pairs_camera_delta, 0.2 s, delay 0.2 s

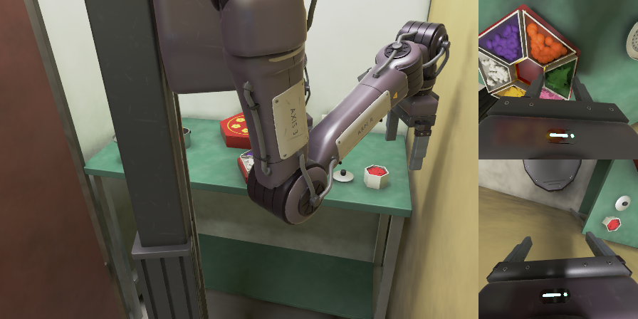R 324 -22 788, 5 86 50, -5 -50 87, 110. L 159 -18 1204, 5 86 50, 97 -16 17, 56. Base. Camera 642, -5 -86 -50

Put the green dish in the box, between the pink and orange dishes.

R: position x=+0 y=+0 z=+0 rotation rx=+0.0 ry=+0.0 rz=-0.1 | L: position x=+1 y=+6 z=+4 rotation rx=+0.0 ry=+0.0 rz=-0.1 grip=-4 | base forward=+0 left=+0 turn_left=+0.0
